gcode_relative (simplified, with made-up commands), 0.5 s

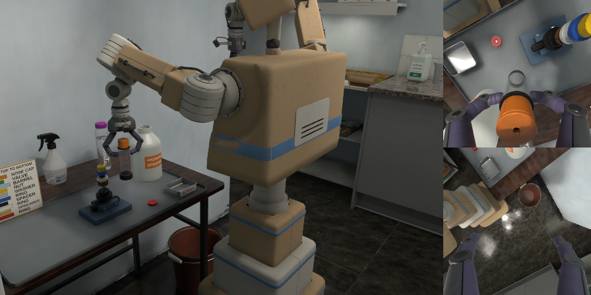R 356 -256 401, 0 0 -100, 79 -61 0, 126, tips 0 -74 146, 0 74 147. L 486 186 157, -1 0 -100, 38 92 0, 36, tips 0 26 130, 0 -27 130. Base. Camera -536 884 645, 60 -72 -35, -76 -64 2

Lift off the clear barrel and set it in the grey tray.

T2 G91 G1 X1.4 Y-4.1 Z-56.7 A0.2 B-0.1 C-37.4 S21.4
